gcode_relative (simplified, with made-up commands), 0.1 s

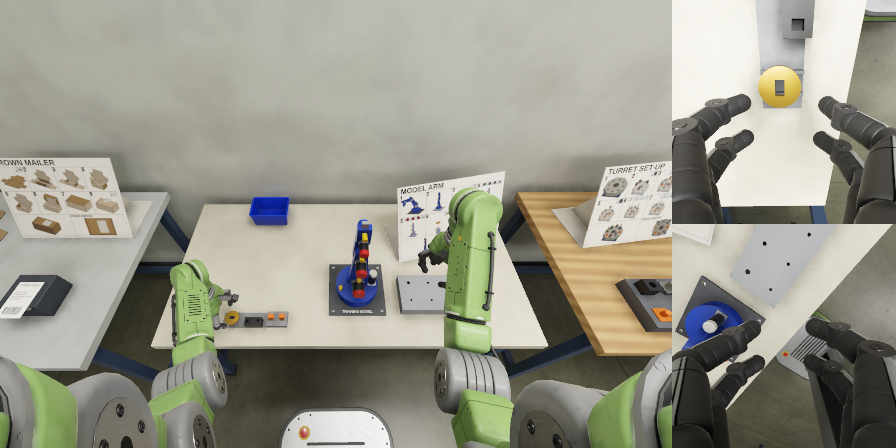R 467 -274 300, -1 0 -100, -78 -63 0, 38, tips 18 -27 146, 18 27 147, -18 26 147, -18 -27 146. L 445 371 66, -1 0 -100, -100 3 1, 58, tips 18 37 146, 18 -37 147, -18 -37 147, -18 37 147. Base. Head 0 52. Camera 109 0 973, 61 0 -79, -1 -100 0

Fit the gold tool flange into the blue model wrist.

T1 G91 G1 X0.0 Y0.0 Z0.0 A0.0 B0.0 C0.0 S38.4
T2 G91 G1 X0.9 Y0.1 Z-5.9 A0.0 B-0.2 C0.3 S58.3
